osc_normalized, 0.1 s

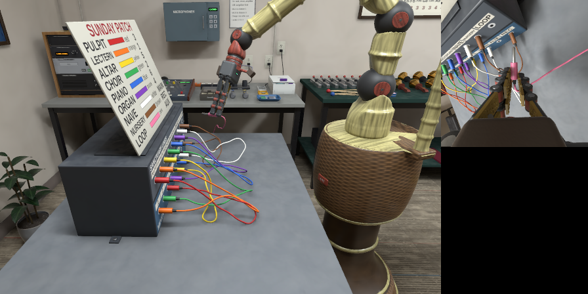R 604 -147 172, 41 23 -88, -57 -68 -45, 12. Base. Camera 897 823 494, -27 -87 -42, -95 30 -1

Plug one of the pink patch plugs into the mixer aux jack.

[0.089, 0.021, -0.071, 0.026, -0.012, 0.155, 0.99, 0.000, 0.000, 0.000]
